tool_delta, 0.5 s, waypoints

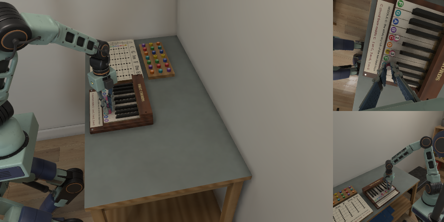R -256 772 910, -1 100 1, 74 0 67, 15. Base. Camera 839, -1 66 75, 100 1 0

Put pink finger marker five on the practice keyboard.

R500500501501501500517 B500500500
